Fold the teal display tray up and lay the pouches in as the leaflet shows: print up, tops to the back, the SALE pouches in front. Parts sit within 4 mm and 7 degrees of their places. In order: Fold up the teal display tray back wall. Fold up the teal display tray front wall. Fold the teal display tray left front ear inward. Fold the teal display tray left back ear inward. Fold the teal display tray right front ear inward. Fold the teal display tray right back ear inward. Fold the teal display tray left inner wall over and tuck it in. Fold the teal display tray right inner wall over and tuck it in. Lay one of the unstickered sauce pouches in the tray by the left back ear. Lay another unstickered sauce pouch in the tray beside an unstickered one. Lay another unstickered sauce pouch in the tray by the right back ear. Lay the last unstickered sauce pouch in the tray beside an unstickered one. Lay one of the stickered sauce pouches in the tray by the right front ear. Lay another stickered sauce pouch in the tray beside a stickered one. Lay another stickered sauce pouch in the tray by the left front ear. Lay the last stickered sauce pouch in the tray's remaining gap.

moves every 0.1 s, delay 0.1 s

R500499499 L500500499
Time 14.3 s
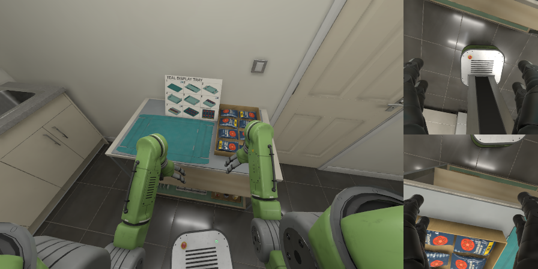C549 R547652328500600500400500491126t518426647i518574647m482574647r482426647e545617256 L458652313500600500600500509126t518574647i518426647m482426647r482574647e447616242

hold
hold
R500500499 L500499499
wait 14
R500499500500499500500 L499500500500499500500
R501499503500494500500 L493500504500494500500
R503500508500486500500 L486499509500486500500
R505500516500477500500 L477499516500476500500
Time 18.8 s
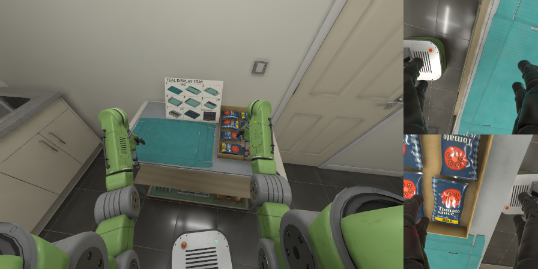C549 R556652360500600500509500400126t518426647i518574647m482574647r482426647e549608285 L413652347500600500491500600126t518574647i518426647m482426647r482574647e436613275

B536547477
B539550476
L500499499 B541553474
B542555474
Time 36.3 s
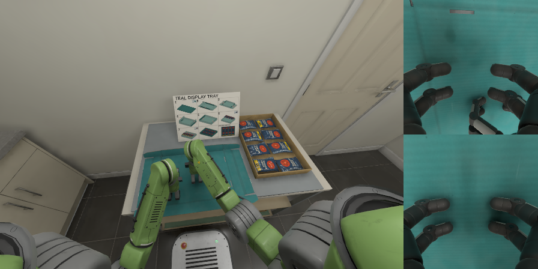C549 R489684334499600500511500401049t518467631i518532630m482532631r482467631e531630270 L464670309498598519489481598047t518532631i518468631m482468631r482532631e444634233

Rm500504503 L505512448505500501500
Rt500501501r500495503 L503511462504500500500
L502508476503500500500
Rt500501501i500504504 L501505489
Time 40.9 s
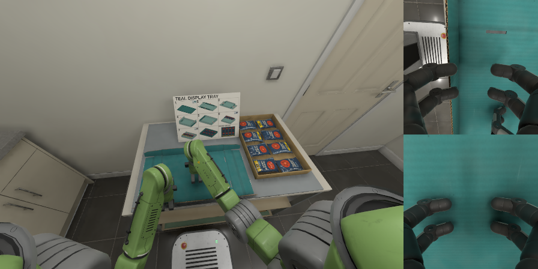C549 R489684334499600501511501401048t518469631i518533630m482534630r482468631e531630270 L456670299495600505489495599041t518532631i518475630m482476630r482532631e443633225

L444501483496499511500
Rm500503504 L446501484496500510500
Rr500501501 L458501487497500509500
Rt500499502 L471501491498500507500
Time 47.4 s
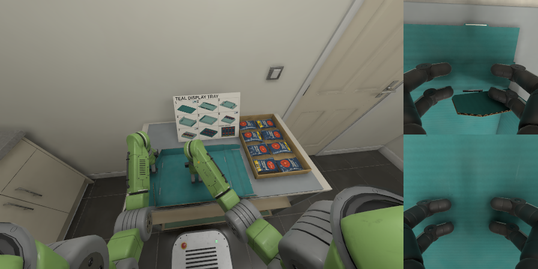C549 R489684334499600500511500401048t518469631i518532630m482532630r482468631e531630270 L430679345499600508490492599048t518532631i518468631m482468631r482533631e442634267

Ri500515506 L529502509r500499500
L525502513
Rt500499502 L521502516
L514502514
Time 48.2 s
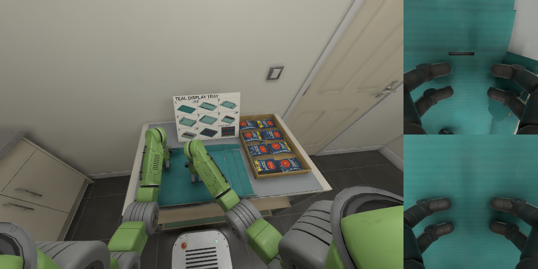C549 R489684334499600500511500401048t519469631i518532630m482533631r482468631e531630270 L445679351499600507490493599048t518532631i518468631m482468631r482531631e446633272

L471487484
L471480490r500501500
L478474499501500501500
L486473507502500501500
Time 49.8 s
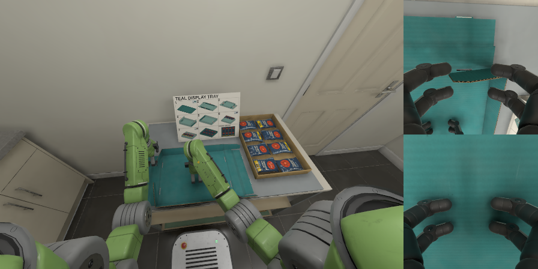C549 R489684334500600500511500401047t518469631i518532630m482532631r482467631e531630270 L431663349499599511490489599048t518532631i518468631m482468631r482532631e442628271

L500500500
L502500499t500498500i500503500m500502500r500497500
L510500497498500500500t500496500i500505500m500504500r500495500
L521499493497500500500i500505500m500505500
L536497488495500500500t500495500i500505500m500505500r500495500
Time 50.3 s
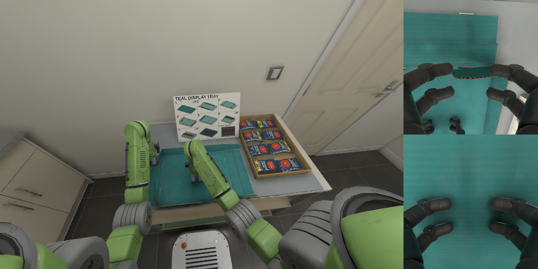C549 R489684334500600500512500401047t519469631i518532630m482532631r482467631e531630270 L434663347499600509490491599042t518529631i518471631m482471631r482529631e443628271

L547497483494500499500t500498499i500503499m500503499r500497499
L548501476494500499500t500492497i500511495m500511495r500489495
Rm500497501 L544507469495500499500t500498500i500502500m500502500r500498500
R503515494 L535516464t500496498i500509497m500509497r500492497
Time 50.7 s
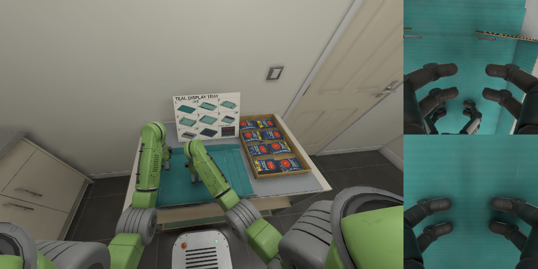C549 R489684334499600500512500401047t519469631i518532630m482532631r482467631e531630270 L452663338499600502490498599029t518523629i518478628m482478629r482522628e448626266

R503512494t499499501r500499501 L526524463t500502501i500496502m500497502r500503502
R503505495m500498501 L517533471t500501501i500497502r500503502
R503496495i500515505 L510538483m500495502
R502483496m500501500r500500501 L505534492
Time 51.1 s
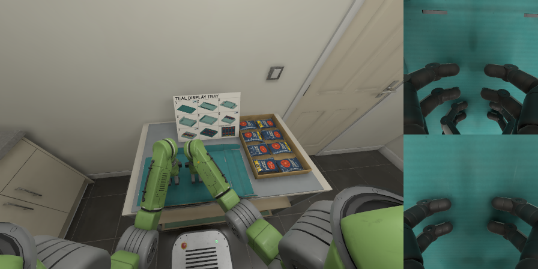C549 R490683333500600499511499401052t518468632i518536633m482530631r482466631e532630269 L462674325500600501490499599030t518524630i518477630m482478630r482523630e449633253

R504472496t501500499i500506501m500502499r500501499 L502527497i500499500
R514471493i500491497r500502499 L500520498
R528478490i500487495 L500515498
R543487487i500488496 L500510498
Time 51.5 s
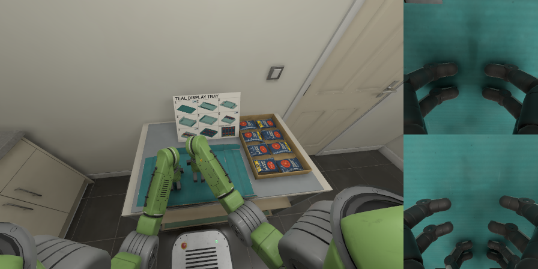C549 R494673331500600500511500401057t519468631i518542634m482532631r482467631e533627267 L463684323500600501490499599031t518524630i518476630m482476630r482524630e449639249

R552495485t500499500 L500510498
R556498485i500497499 L500510498i500499502m500500502
R557498485499501499500
R556499483499501497500 Lt500500502i500499503
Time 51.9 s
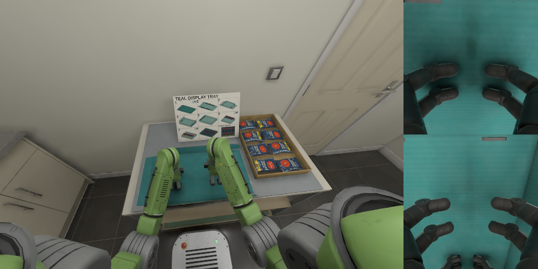C549 R516670325499600501511501401049t519467631i518533631m482532631r482468631e542626257 L463685325500600501490499599031t518524630i518476629m482476629r482524630e448640251

R555499481500500495500 Lm500500503r500500502
R553500478500500490500
R552501475501500486500 Li500499503e500484496
R550502473501500483500e503504468 Li500499503m500499503r500501502
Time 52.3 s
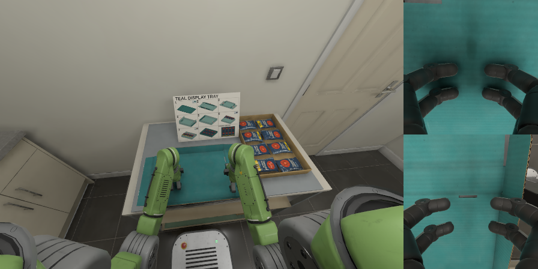C549 R539669317508600501510501401049t519467631i518532631m482532631r482468631e546623244 L463685325500600501490499599031t518524630i518476629m482476629r482524630e448640251

R547502473501500483500 Lt500501502i500499504
R537502479500500486500
R526501486500500490500 Li500498504m500499504r500501502
R513501493500500494500
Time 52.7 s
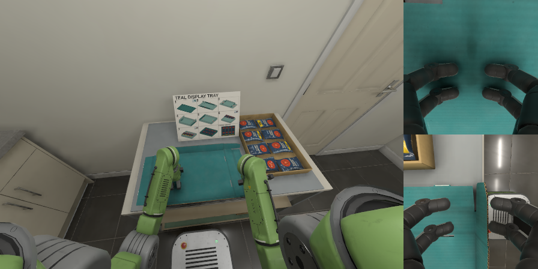C549 R557668307527596503510501401049t519467631i518532631m482532631r482468631e546622231 L463683325500600502490498599031t518524631i518477630m482477630r482524630e448639251

R504501498
Li500497504
hold
Lm500498504
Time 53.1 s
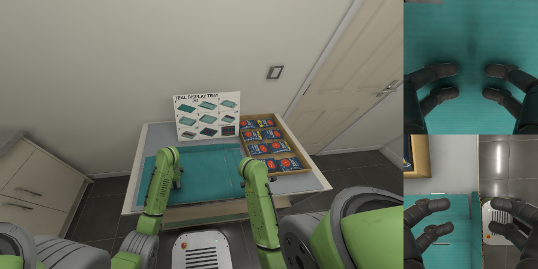C549 R560668305531595504510500401049t519467631i518532631m482532631r482468631e547622228 L463683325500600501490499599031t518524631i518477630m482477630r482524631e448639251

Li500496504m500497503
R500501502 Lt500500501
R500502503
hold
Li500496504
Li500495504
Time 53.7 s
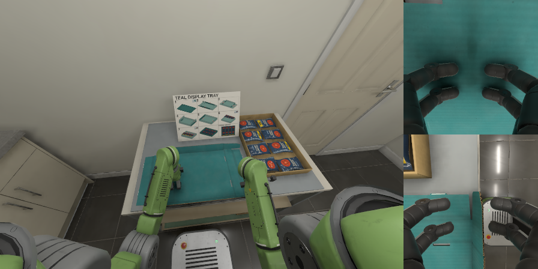C549 R560668306531595503510500401049t519467631i518532631m482532631r482468631e546622228 L463683325500600501490499599031t518524631i518477630m482476630r482524631e448639251

hold
R499502501 Lm500497504
R499507500499501501500
R499512501 Lt500501501m500496504
R500518503
R499520508
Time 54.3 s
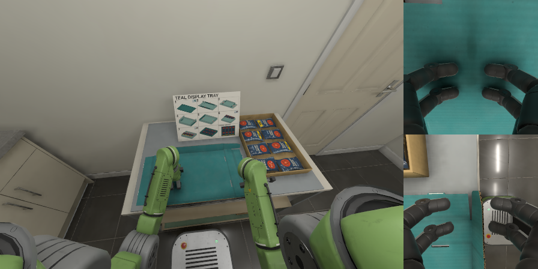C549 R559671305530595503510500400049t519467631i518532631m482532631r482468631e546623229 L463683325500600501490499599031t518524631i518477630m482476630r482524631e448639251

R499515517 Li500494504
R496508524
R492502527500500503500
R488498527500500506500
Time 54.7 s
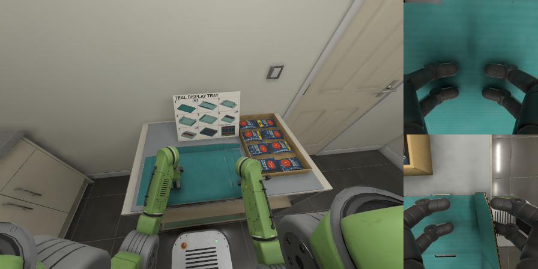C549 R559677311530595502509499400049t519467631i518532631m482532631r482468631e546627234 L463683325500600501490499599031t518524631i518477630m482476630r482524631e448639251

R483497524500500508500
R479497520499500509500m500499500
R475497515499500511500 Li500494504r500502501
R472498509499500512500
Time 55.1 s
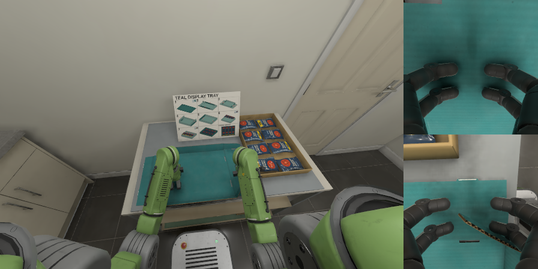C549 R552676321520598501509499400049t519467631i518532631m482533631r482468631e545628245 L463683325500600501490499599031t518524631i518476630m482476630r482524631e448639251

R471500503499500512500 Li500493505m500495504
R471502497499500510500m500499500
R472503492500500507500m500499500 Lt500502501
R475503488500500504500m500499500
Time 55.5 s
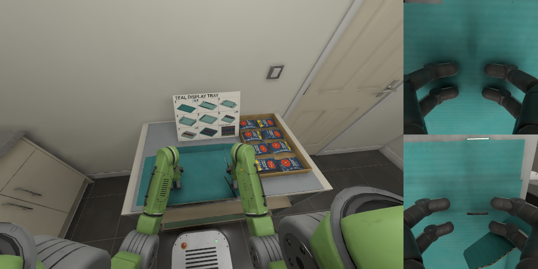C549 R539676322504600500510499400049t519467631i518532631m482532631r482468631e545628248 L463683325500600501490499599031t518523631i518476630m482476630r482524631e448639251

R479503485
R486502487
R494501494 Lr500503502
R503498503
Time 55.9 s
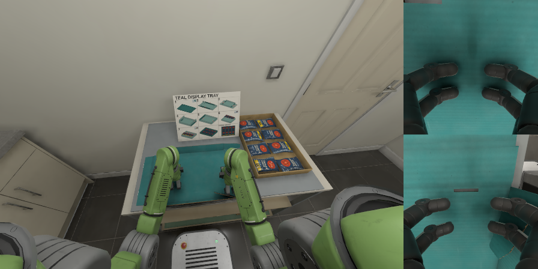C549 R530677317501600500510500400049t519467631i518532631m482531631r482468631e546630243 L463683325500600501490499599031t518524631i518476630m482476630r482524630e449639251

R514495512
R523491518500500499500m500501500 Lt500502500i500492505
R529486519500500496500
R529485522501500494500
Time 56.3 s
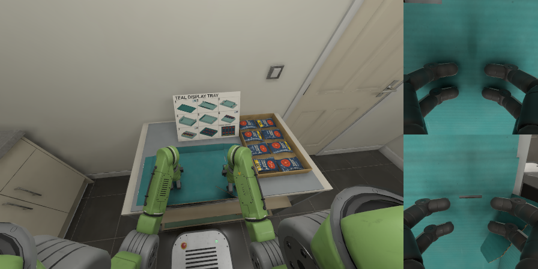C549 R535675320501600500510500400049t519467631i518532631m482531631r482468631e545628246 L463683325500600501490499599032t518524631i518476630m482476630r482524631e449639251

R524489531
R518494543502500498500
R512498554502500500500
R509500559502500502500
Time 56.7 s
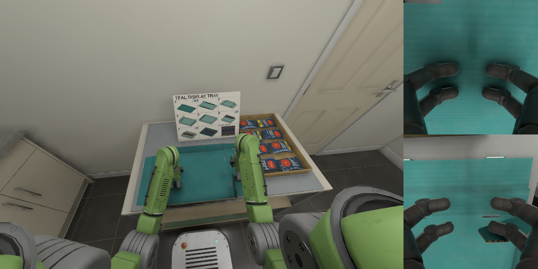C549 R546670333506600501510501400049t519467631i518532631m482532631r482468631e545626258 L463683325500600501490499600033t518525630i518476630m482476630r482524631e449639251

R508500561503500503500 Lm500494504
R507500560504500503500 Lt500499500r500504501
R507500559504500503500 Lt500499501r500504502
R506500553
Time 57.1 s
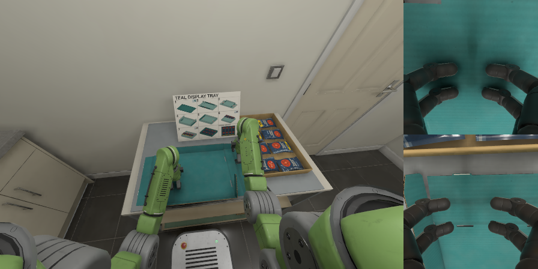C549 R550670358502600503510503401049t519467631i518532631m482532631r482468631e546623281 L463683324500600501490499600033t518525630i518476630m482476630r482523630e448639251

R504500540503500502500
R502500525
R500500511 Li500493506
Lm500496505
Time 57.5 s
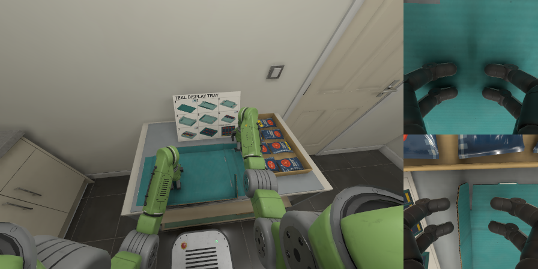C549 R552670375499600505510505401049t519467631i518532631m482532631r482468631e548619296 L463683324500600501490499600033t518524631i518475630m482475630r482524631e448639251

hold
hold
Lm500496504
R500501500 Li500493505
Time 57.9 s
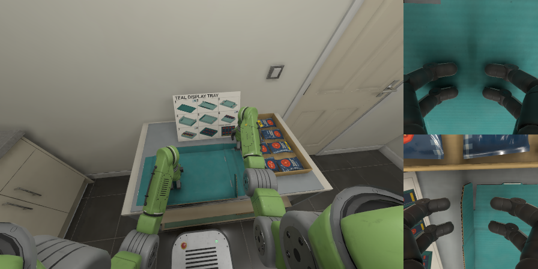C549 R552670376499600507510507401049t519467631i518532631m482532631r482468631e548619296 L463683325500600501490499600033t518524631i518475631m482475631r482525631e449639251

R500501499 Lt500499500
Lm500497504
hold
Li500494505r500502501
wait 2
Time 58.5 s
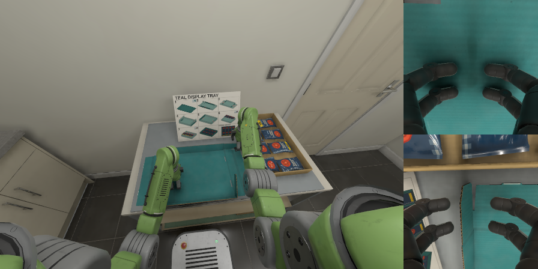C549 R552670376499600507510507401049t519467631i518532631m482532631r482468631e548620296 L463683325500600501490499600032t518524631i518475630m482475631r482525631e448639251

R499504500
R499509500
R500516499
R501520496
R502517488 Lr500501501
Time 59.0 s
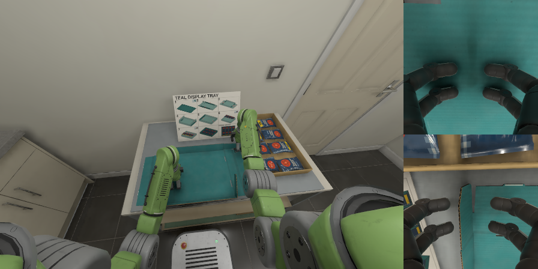C549 R552674376499600507510507401049t519467631i518532631m482532631r482468631e548621296 L463683325500600501490499600032t518524631i518476630m482476631r482525631e449639251

R503511481 Lm500497504
R500504476 Lt500501500
R496500473
R490497473
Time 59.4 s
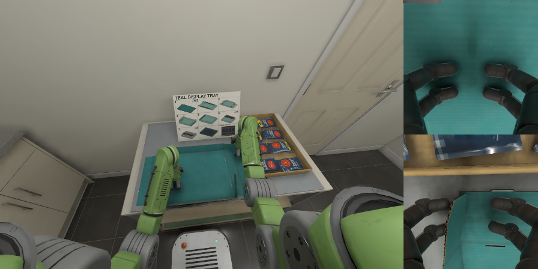C549 R552679369499600507509507401049t519467631i518532631m482532631r482468631e547626288 L463683324500600501490499600032t518524631i518476630m482475631r482525631e448639251

R485496475
R480496480 Lr500500501
R476497484 Lm500497504
R473498489
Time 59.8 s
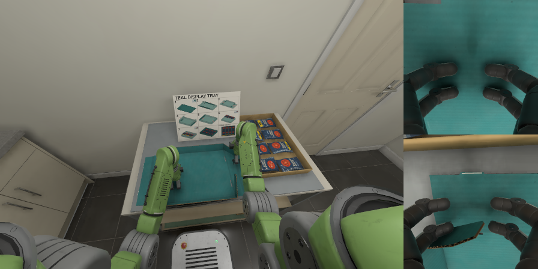C549 R546677358499600507509507401049t519467631i518532631m482532631r482468631e545628278 L463683325500600501490499600032t518524631i518476630m482476631r482525631e448639251

R471500494
R470501501
R471502506 Lr500499501
R474502510
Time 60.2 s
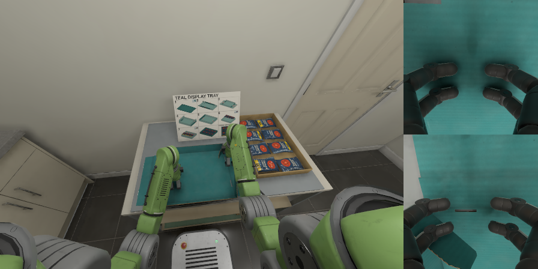C549 R535677355500600507509507401049t519467631i518532631m482532631r482468631e542629276 L463683325500600501490499600032t518524631i518476630m482476631r482525631e448639251

R479502512
R487502509
R496500504
R507497496 Lr500499501
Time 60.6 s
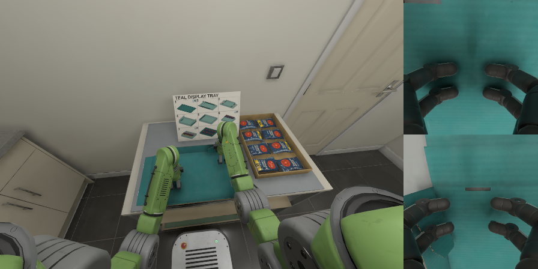C549 R526678359500600507509506401049t519467631i518532631m482532631r482468631e539628281 L463683325500600501490499600033t518524631i518476630m482476631r482525631e449639251

R518493491
R528489489
R533485492
R528479499501500500500 Lr500498501
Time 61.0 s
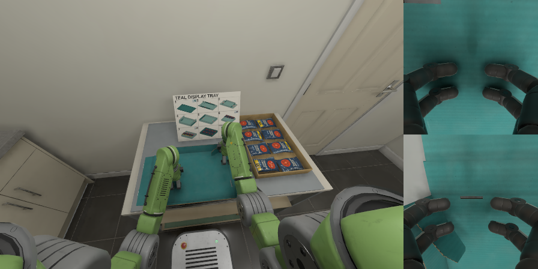C549 R532675356499600507509507401049t519467631i518532631m482532631r482468630e542628277 L463683325500600501490499600033t518524631i518476630m482475631r482525631e449639251

R518473507502500500500
R508474510
R501480510501500500500
R499489506 Lm500498504
